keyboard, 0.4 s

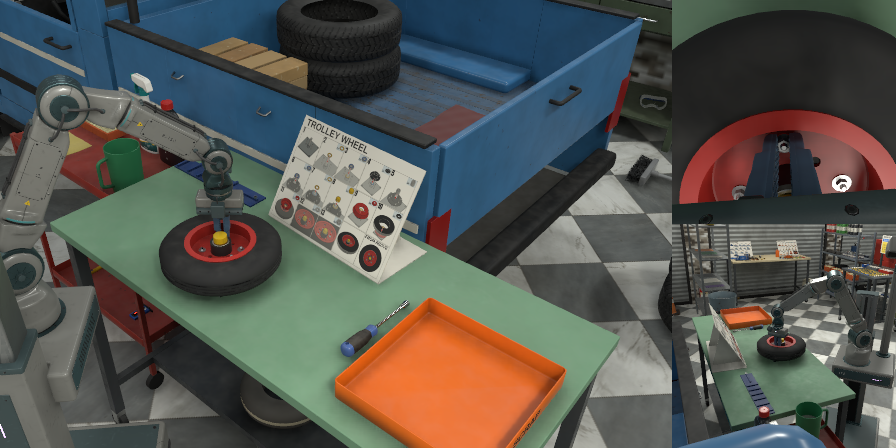R -274 986 1374, -1 100 0, 100 1 1, 9. Base. Camera 1939, 1 57 82, 100 -1 0

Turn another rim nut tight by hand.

> a1 e25 x9
